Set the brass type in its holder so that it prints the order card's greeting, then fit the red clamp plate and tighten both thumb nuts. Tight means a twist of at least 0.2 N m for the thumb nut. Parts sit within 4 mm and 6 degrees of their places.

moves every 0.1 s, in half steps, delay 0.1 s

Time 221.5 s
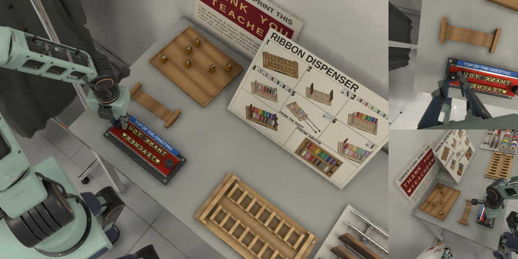C567 R450765372500600501598500482025e400630340

R503500496498506500510
R503500496498504500509
hold
hold
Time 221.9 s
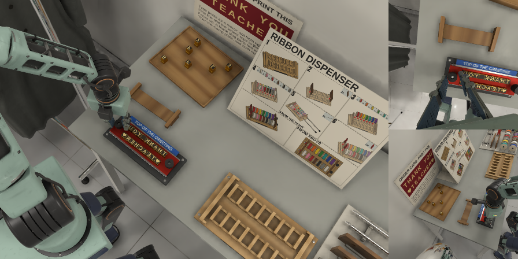C567 R450765371500600500598500481034e399630340

R500492502
R500476502
R500458500500486500500
R498444500500456500500
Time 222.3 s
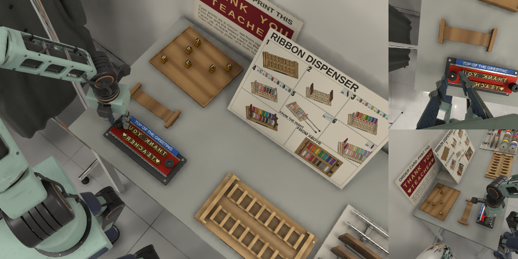C567 R451762371501600500598499481034e399629339

R500450500500450500500
R500476500500474500500e532474469
Re539478482
R500500500e541482487
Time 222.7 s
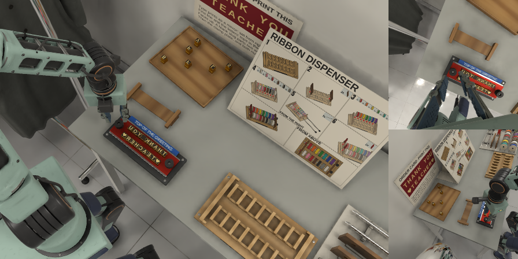C567 R450754371501600501600499507034e403622329

R500490500498484500526e547478475
R500470500500444500500e552474456
R500456500500416500500e556470442
R498458500500418500500e558476445
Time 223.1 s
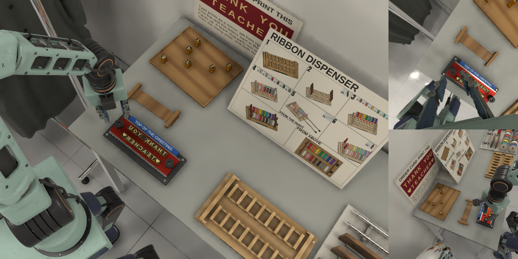C567 R450749371501600501594499534048e413617322

R500468502500436500500e541486458
R500478500498458500500e522494475
R500488500498476500500e512496488
R500496500
